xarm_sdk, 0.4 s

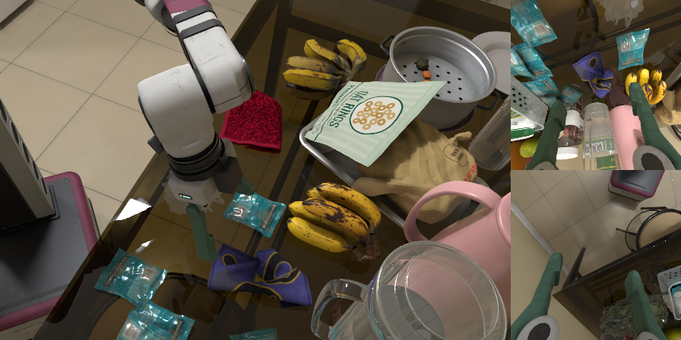R 562 -212 981, 0 0 -100, 0 100 0, 100. L 432 409 900, 26 23 -94, -67 75 0, 100. Camera 693 277 1459, -48 30 -83, 40 91 10
right.set_servo_cartesian([561.8, -211.7, 980.6, -180.0, 0.0, -180.0])
right.set_gripper_position(850)
left.set_servo_cartesian([432.0, 408.9, 900.3, -179.9, 20.4, -138.2])
left.set_gripper_position(850)

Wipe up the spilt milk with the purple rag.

finish()
